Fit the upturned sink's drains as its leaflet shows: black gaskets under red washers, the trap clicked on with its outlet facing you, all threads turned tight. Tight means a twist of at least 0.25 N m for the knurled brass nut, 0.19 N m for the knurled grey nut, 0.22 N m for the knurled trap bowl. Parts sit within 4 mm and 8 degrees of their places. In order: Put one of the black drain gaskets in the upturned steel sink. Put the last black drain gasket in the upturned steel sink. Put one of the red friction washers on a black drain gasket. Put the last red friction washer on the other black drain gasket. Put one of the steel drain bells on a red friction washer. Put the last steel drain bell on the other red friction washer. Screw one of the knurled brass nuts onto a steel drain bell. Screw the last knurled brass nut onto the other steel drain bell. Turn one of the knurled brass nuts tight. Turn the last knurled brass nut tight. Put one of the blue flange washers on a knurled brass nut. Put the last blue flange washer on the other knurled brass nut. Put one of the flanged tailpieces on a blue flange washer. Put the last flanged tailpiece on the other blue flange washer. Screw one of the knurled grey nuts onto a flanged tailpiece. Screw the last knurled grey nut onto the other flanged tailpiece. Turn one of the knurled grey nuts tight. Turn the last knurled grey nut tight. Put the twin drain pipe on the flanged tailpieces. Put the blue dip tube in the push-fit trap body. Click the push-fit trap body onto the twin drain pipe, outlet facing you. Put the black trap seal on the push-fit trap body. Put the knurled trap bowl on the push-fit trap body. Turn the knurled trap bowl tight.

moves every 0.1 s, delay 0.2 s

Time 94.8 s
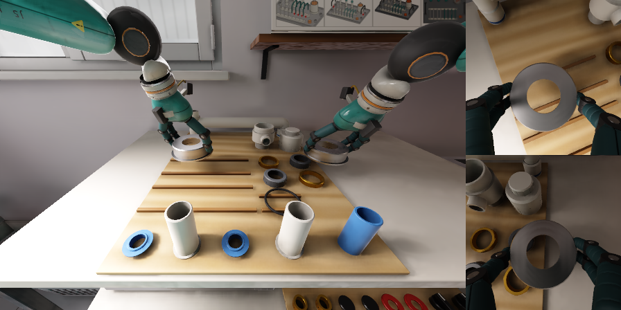C530 R564545347495586550600501509092t500444646i512553647m488554647e619471268 L473544345516593534591500458091t500556646i512447647m488447647e405470284 E500530

B500482499
B500481499
B500479500
B500478500
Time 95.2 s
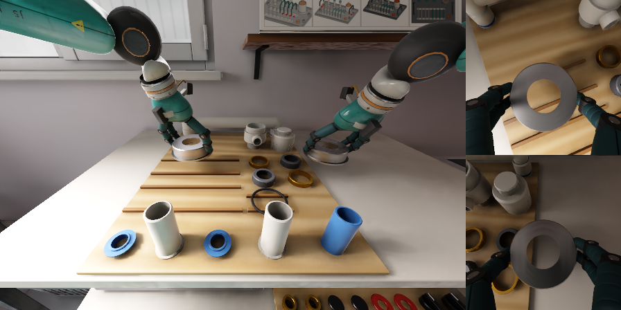C530 R564545347495586550600501509092t500444646i512553647m488554647e620471268 L473544345516593534591500458091t500556646i512447647m488447647e406470285 E500530

B499477500
B499476500
B500475500
B500474500
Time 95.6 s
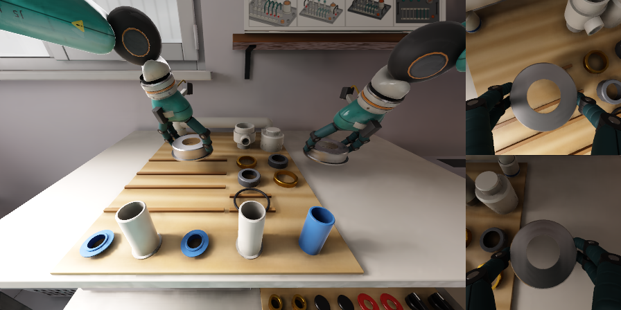C530 R564545347495586550600501509092t500444646i512553647m488554647e619471268 L473544345516593534591500458091t500556646i512447647m488447647e405470284 E500530

B500473500
B500471500
B500470499
B500470499
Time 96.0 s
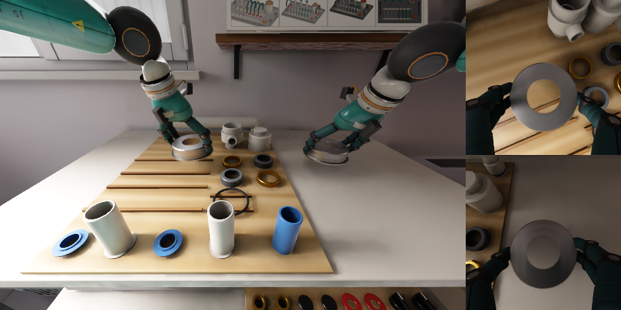C530 R564545347495586550600501509092t500444646i512553647m488554647e619471268 L473544345516593534591500458091t500556646i512447647m488447647e405470284 E500530

B500469500
B500468500
B500467500
B500466500
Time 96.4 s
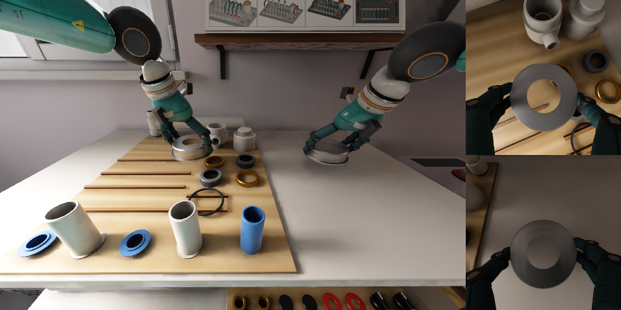C530 R564545347495586550600501509092t500444646i512553647m488554647e621471268 L473544345516593534591500458091t500556646i512447647m488447647e407470284 E500530

B500466500
B500465499
B500464499
B499463500
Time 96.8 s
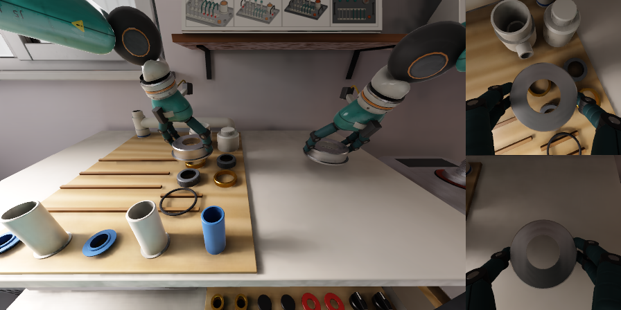C530 R564545347495586550600501509092t500444646i512553647m488554647e621471268 L473544345516593534591500458091t500556646i512447647m488447647e407470285 E500530

B499463500
B500462500
B500462500
B500462500
